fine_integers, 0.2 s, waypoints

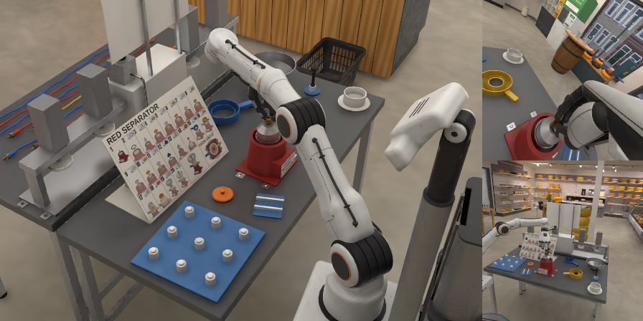R 473 -500 979, -4 -1 -100, -94 -33 4, 9, tips 22 52 174, 33 79 177, 9 85 178, -14 60 81, -31 59 74. Base. Camera -19 949 2086, 29 -71 -65, -93 -38 0
47323,-49967,97923,25324,-17999,-437,861,2196,5180,17390,3303,7853,17681,878,8489,17761,-1410,6009,8115,-3087,5877,7356,0,0,0

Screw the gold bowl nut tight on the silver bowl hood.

47376,-49956,97886,25333,-17998,-444,3075,2099,3873,17691,3410,9242,17783,877,9445,17808,-1411,5866,8828,-2998,5640,8116,3,23,1
